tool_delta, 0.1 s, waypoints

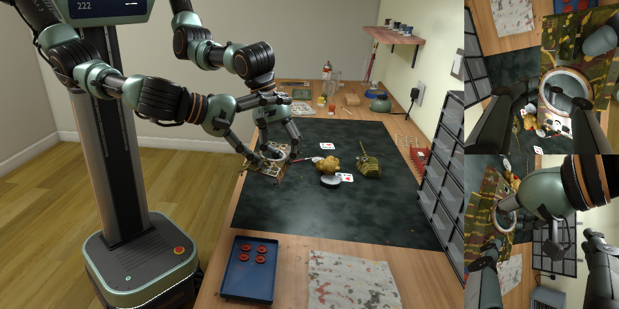R 72 266 648, 90 37 23, 38 -92 -2, 126, tips 0 -75 146, 12 74 147, -12 74 147. L 121 357 689, 32 92 -20, -86 38 35, 0, tips 0 8 144, 12 -9 146, -12 -9 146. Camera 510, -1 45 89, 100 2 0

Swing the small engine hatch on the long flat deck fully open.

R497500505t500500500i500500500m500500500 L500500499500501501500t500488494i500510496m500510496
